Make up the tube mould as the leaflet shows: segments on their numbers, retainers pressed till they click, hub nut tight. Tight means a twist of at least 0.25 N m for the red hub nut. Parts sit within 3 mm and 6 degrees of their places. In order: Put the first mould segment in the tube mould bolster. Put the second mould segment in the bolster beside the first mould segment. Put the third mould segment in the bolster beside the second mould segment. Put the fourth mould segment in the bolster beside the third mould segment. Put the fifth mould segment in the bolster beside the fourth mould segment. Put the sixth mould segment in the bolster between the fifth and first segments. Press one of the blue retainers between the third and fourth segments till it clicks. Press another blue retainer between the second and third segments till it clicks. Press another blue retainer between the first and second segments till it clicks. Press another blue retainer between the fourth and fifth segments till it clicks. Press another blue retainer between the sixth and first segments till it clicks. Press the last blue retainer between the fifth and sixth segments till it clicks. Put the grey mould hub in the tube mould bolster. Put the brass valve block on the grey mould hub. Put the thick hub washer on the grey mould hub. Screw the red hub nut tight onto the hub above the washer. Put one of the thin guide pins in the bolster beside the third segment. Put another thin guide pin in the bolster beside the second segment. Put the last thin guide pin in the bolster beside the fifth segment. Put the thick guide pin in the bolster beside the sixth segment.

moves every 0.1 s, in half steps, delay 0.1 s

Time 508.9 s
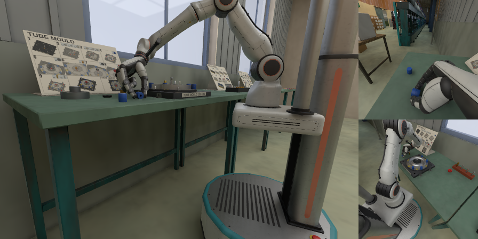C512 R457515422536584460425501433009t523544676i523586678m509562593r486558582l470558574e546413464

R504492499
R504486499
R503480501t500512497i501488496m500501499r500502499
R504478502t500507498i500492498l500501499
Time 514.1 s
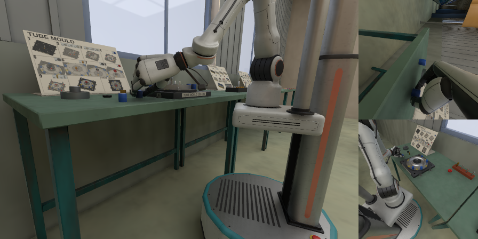C512 R459515420444553564425501434010t523544676i522587678m509564589r486561579l469560572e576399443

R501508502
R501516502
R501512502
Rt502509498i501491497
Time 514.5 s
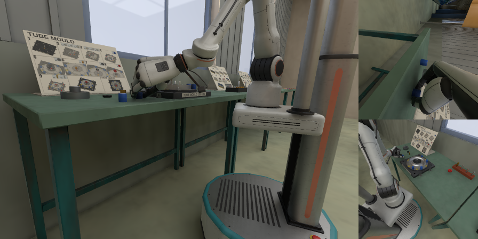C512 R459516420444553564425501433010t521544676i522587678m509564589r486561579l469560572e575400442

Rt503511498i502489497
Rt503513497i502488496
Rt502510497i501490497
Rt501503499i501497499
R501498502t500499500i500501500
Rt500498500i500501500
Rt500498500i500502500
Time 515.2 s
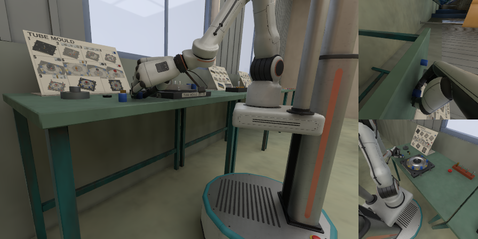C512 R459516420444553564425501433012t521543676i522588678m509564589r486561579l469560572e575400442

Rt500498500i499502500
Rt500495500i499507500m500499502r500499502l500499502
R501490502t500490500i499512499m500500503r500500505l501496504
R501476502t500492500m500498510r500499506l500498506
R501454502i500505500m500499506r500495506l501497505
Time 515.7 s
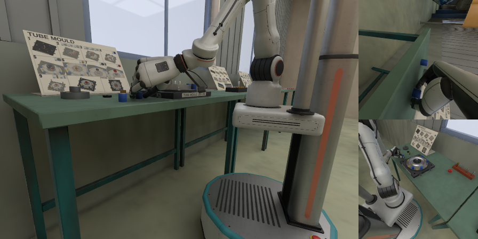C512 R459516420444553564425501433021t521537676i521595678m510564591r486560582l469558574e575399442

R501438502m499498511r500496506l501499507
R501430502m499500503r500499506l501499506
R501434502498500497500m500500503r500501505l501500505
R501454504488500489500m500500503r500500503
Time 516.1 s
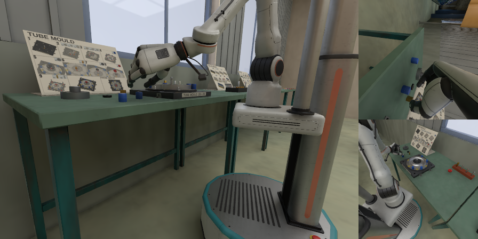C512 R459504420444553564426501433028t521532676i521601678m509561601r486557590l470555582e583397447

R499476506478500481500m500500503r500500502
R497488507473500478500m500500503
R496488505475500481500m500501502
R498490504480500485500
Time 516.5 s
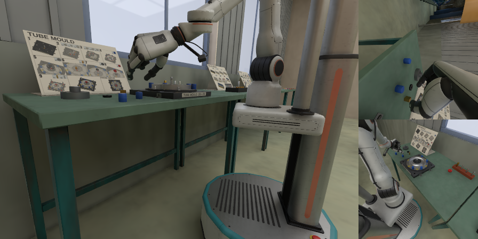C512 R459499421451567556426501433028t521532676i521601678m509561604r486557594l470555585e589395453

R499490503484500487500
R501492504484502487500
R499492506484502487500
R499494506484500487500
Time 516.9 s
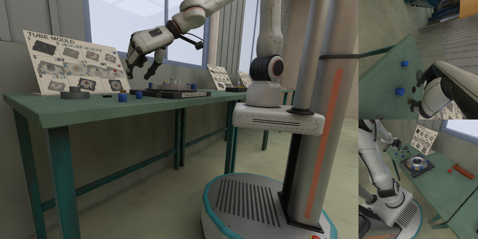C512 R459497420460579546426501433028t521532676i521601678m509562605r486557594l470555585e591395454

R499494506484500487500
R499494506484500487500
R498494504485500489500
R499494506487500487500
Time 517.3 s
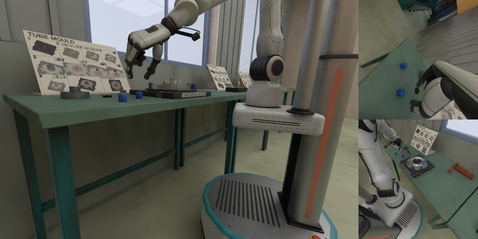C512 R459497421468588536426500433028t521532676i521601678m509562605r486557594l470555585e590395455

R499494506485500486500
R499494503485500489500
R501496502491500494500
hold
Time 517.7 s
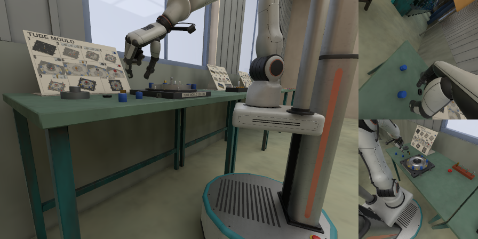C512 R458496421476593527426500433028t521532676i521601678m509562605r486557594l470555585e588395455

hold
R501494512486510490500
R499494523470520477500
R497506531455526466500
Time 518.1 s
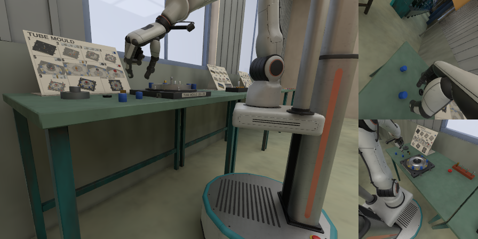C512 R459496421481596523424500435028t521532676i521601678m509562605r486557594l470555585e587395456

R498524536442532462500
R498540533447530468500
R501552526464522479500
R503540515480512489500
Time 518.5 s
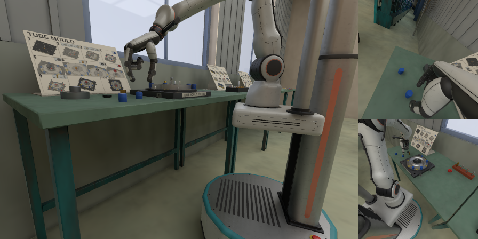C512 R460501426507599487412500453028t521532676i521601678m509562605r486557594l470555585e578397458

R502516506
hold
R503498501
hold
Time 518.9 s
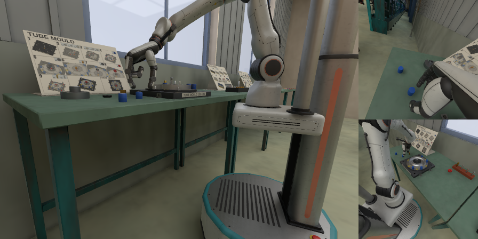C512 R460506427511597478409501458028t521532676i521601678m509562605r486557594l470555585e573398459

hold
R498510482t500504500i500495500
R492522467
R494532473t500504500i500495500
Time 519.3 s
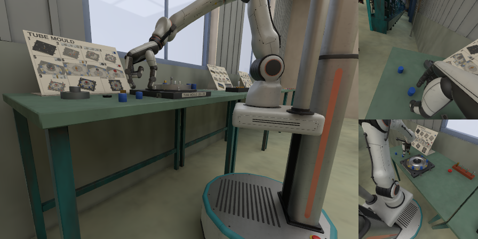C512 R459507426511597478409501458027t521533676i521600678m509562605r486557594l470555585e573399459

R497530488t500503500i500495500
R501522497t500503500i500495500
R503514501t500503500i500494500
Rt500503500i500494500
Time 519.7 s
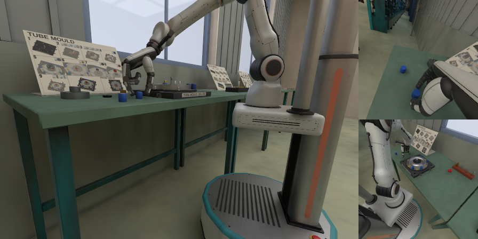C512 R458514421512597479409502458019t521537676i522593678m509562605r486557594l470555585e569400458

Rt500503500i500494500
Rt500503500i501494500
Rt500504500i501494500
Rt499500500i500498499
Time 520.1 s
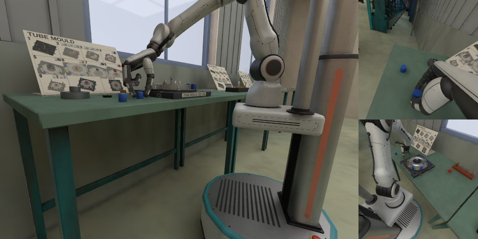C512 R458514422511597478409501458013t522541676i522587679m509562605r486557594l470555585e569400458

Rt500505499i500493498m500500499r500500499l500500499
Rt501511497i502488496m500499495r500500496l500500496
Rt502516496i503485495l501500496
Ri502487495m500500495r500500496l501501496
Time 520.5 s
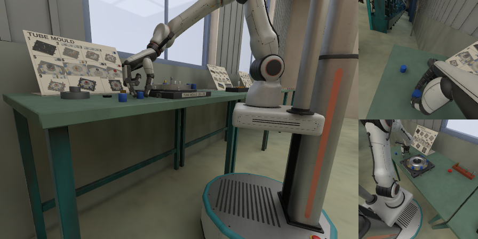C512 R458514422511597478409501458011t521541676i522584678m509562604r486557592l470556583e569400458

Rt502516496i502485495m500500495r500500496l501501496
R501496502i502486496r500500496
R504488502m500500496r500501496l500501497
R515464511498502501500m500500496r500501496l500501497
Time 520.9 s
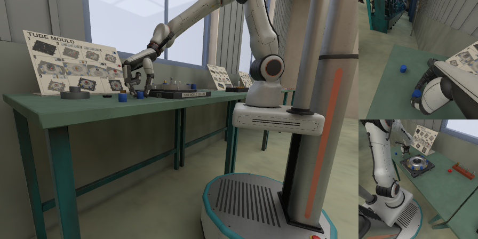C512 R458514422511597478409501458010t522542676i523584678m509562597r486557587l470557578e569400458

R533440523
R559436544500504500500i502485495m500500496r499501496l500501497
R583448562502506499500
R597462572501506497500t502514496m500501497r499502498l500501498
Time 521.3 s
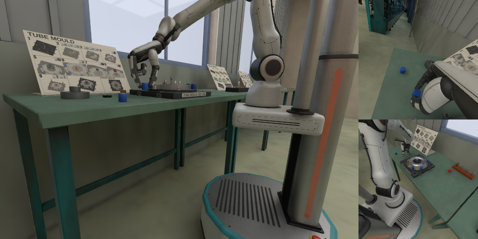C512 R465504427510597478408500460009t522543676i523584678m509562593r486558582l470558575e580397459

R601472574501506497500
R601484574501506497500m500502498r500502499l500501499
R596494570502506496500
R573510554501504494500
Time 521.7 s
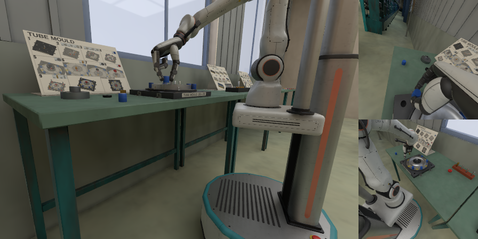C512 R486497442507597476406498466010t522543676i523584678m509563590r486560580l469559573e604394458

R548524535
R522522519
R508510504502500496500
hold
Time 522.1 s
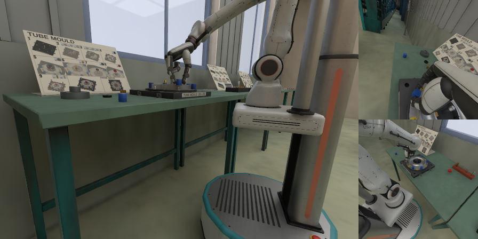C512 R497500451507597476405499468011t522543676i523584678m509564589r486560580l469560572e612395455

hold
R501498502
hold
hold
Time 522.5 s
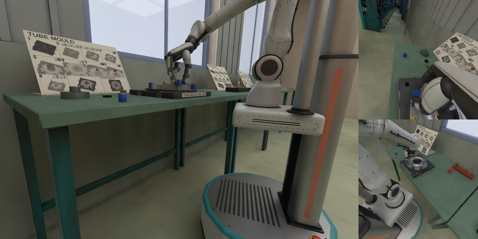C512 R497501451508597477405501468011t522543676i523584678m509564589r486560580l469560572e612395455

R498502504
R495504506
R496506505
R499508503
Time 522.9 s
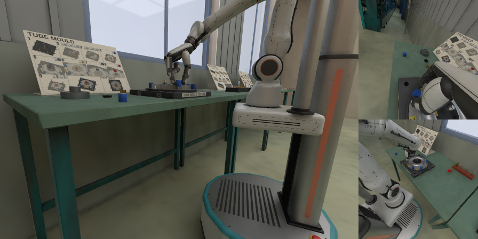C512 R496501451509597477405501468011t522543676i523584678m509564589r486560580l469560572e611395456

R501510502
R500508500
hold
R501500502
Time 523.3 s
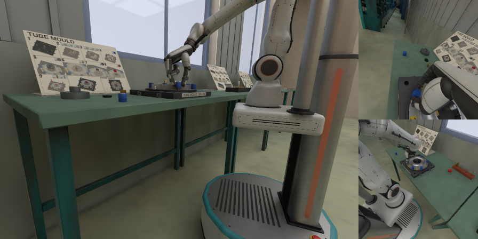C512 R496503451509597477405501468011t522543676i523584678m509564589r486560580l469560572e609395456

hold
hold
R501502502t502518495i502481493m500499501
R501506502t503529491i504471488l501499501
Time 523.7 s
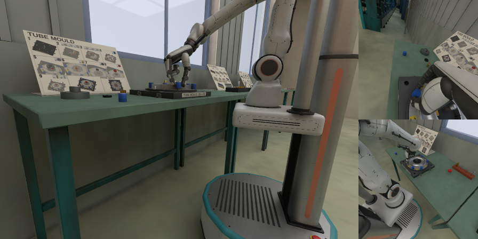C512 R496503452509597477405501468010t522543676i523584678m509564589r486560580l469560572e609395456

R501508502t504533489i506467486
R501510502t503534488l501500500
R501514502i507466485m500501499
R501518502
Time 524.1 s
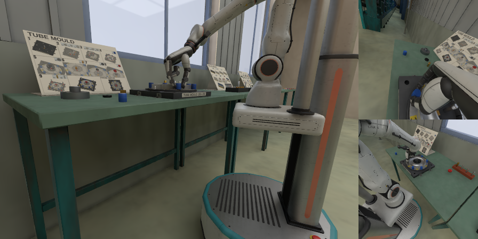C512 R496505451508597477405500468009t524543676i522584678m510563590r486561580l469559573e608395456

R501518502
hold
hold
R501502502
R501492502
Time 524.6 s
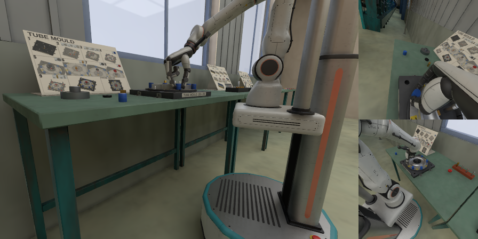C512 R496505451508597476405500468010t524543676i522583678m510564589r486561580l469559572e608395457

R501492502
R502492503
hold
hold
R501490502t500517495i503482494
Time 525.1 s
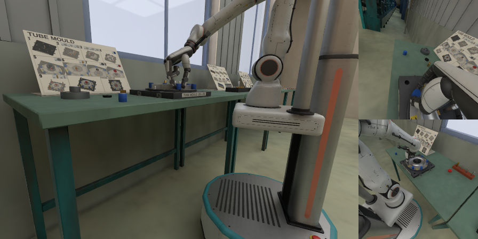C512 R496505451508597477405501468010t524543676i522583678m510564589r486561580l469559572e609395456

R501486502t501500500i500499500
R501480502t500499500i500501500
R500474500t500498500i500501500
R493464490i500501499
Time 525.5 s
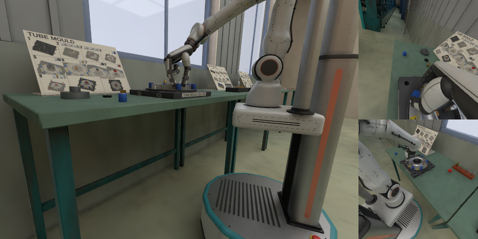C512 R496502451508597477405500468013t524541677i522586678m510564589r486561580l469559572e610395456

R483458475503502501500t500498500i500502500
R461470447508504502500t499493500i499511500m500501504r500498505l500500503
R442488419509506503500t498490500i499514500m499498509l500499505
R434498407509506503500t498494500m500495509r500496507l501497508
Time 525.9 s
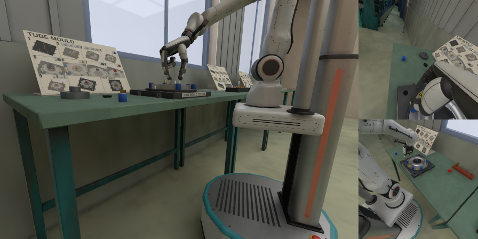C512 R490496443507598481405501470021t523536677i522592678m510565591r486559583l469559574e612395457

R434502407511506505500m499498509r500499508l501498505
R436504410509508506500i500502500m500502505l500500504
R439504411509508506500m500502505r500501505l500500502
R440508413509506506500r500500503l500500502
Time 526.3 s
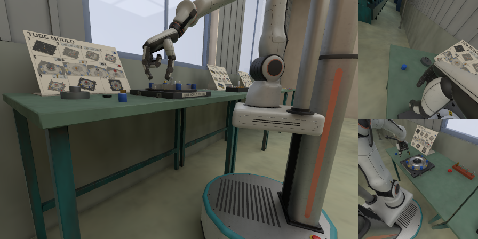C512 R475497424505599489403503476028t522532677i521601678m509563602r486557591l469557581e600394459

R440512413509506506500
R440516413509506506500m499499502l501499502
R440522415509506506500
R450532430506506505500m500500501
